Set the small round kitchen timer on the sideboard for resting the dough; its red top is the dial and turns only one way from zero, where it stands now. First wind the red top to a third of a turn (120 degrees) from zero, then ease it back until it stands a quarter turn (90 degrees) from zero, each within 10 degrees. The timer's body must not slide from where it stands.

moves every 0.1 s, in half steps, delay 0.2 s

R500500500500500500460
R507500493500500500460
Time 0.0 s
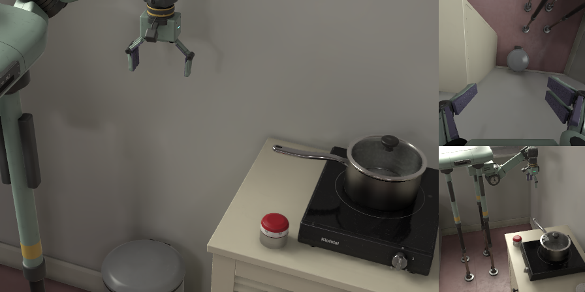C534 R473707640500600500402500522120e397677678

R516502480500500500460
R532504461500500500460
R549504441
R563506424e584502467
R567508419e597514462
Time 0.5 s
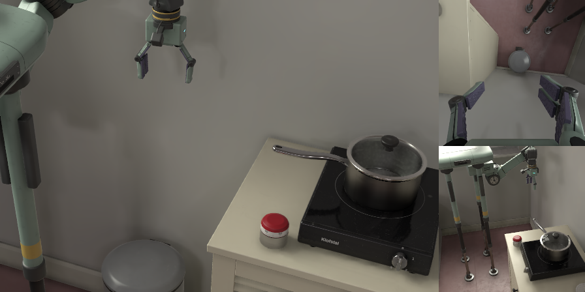C534 R478708634500600500402500522096e401676676

R572510415
R572510413
R572510413
R572512413
R572514415
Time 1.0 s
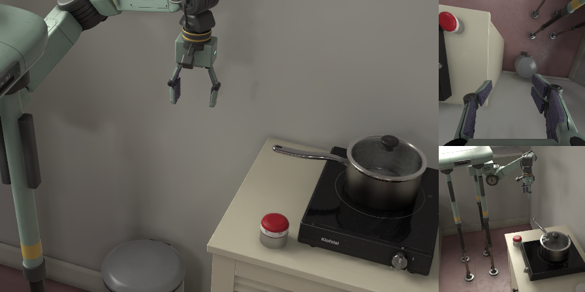C534 R496710612499600500402499522076e424677664

R570516417e567504425
R572520415e565506419
R572522417e562512416
R572528415e560520412
R570534417e554526409
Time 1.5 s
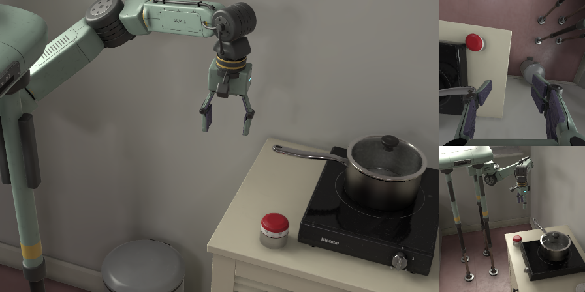C534 R514714590499600500402499522076e444678644

R567542421e548532409
R567550425e542536408
R560562432e538540416
R551572443e528542433
R534572462
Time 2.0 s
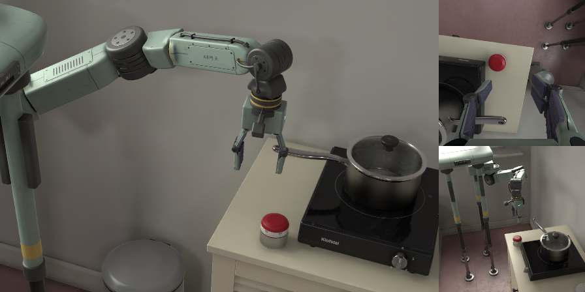C534 R532725569499600500402499522076e458685619

R523566478
R511544493
R504524500
R500510502
R500504500
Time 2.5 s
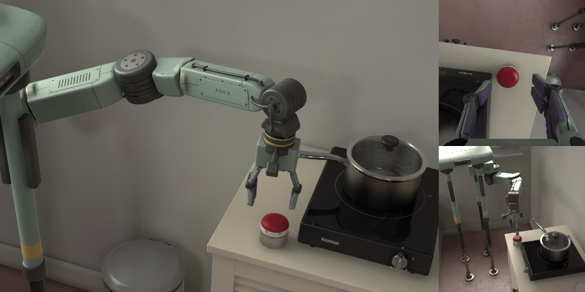C534 R538740561500600500402499522076e463695609

hold
hold
hold
R506508503500508500500
R509518505500518500500
R511534505500524500500
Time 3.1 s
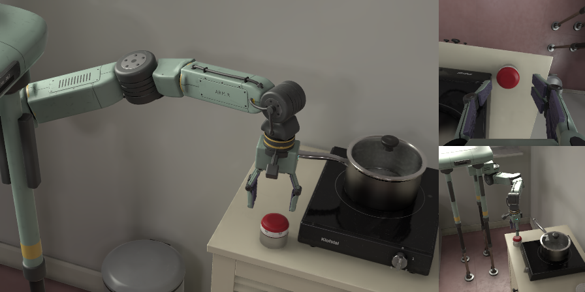C534 R538741561500600500402500522076e463695610

R512544503500526500500
R510550503500524500500
R506546501500520500500e501518508
R502538502500512500500
R500526500
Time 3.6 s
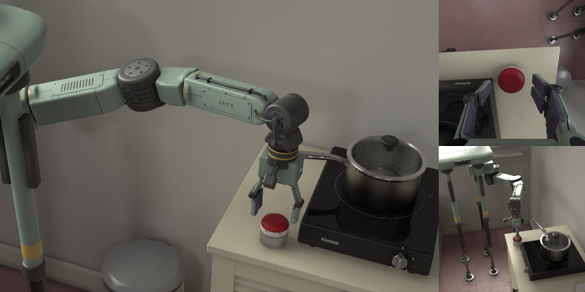C534 R541750562500600500409500541076e465701610

R500514500
hold
hold
R500500500500500500470
hold
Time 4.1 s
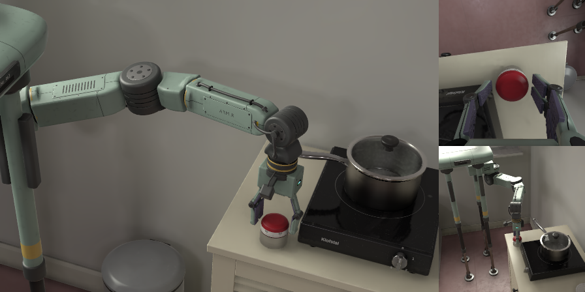C534 R541756562500600500411500545076e465703611

hold
hold
hold
hold
hold
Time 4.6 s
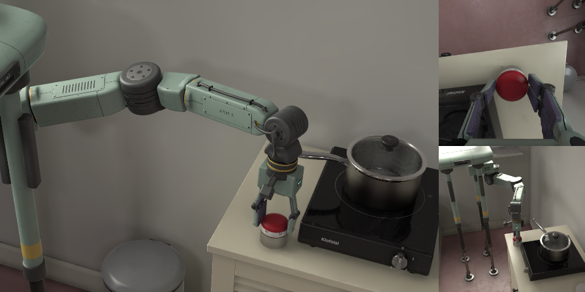C534 R541756562500600500411500546061e465703611

hold
R500504500
R500512500
R500520500
R500524500
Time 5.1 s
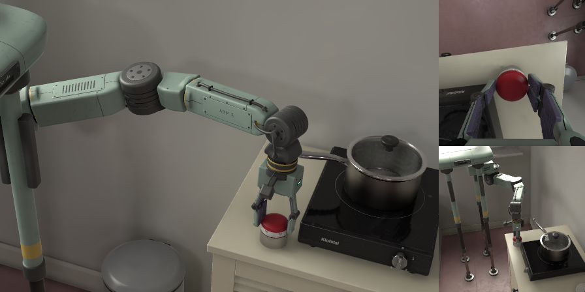C534 R541756562500600500411500545061e465703611

R500528500
hold
hold
R500528500500512500500
R500528502500528500500
R500528502500550500500
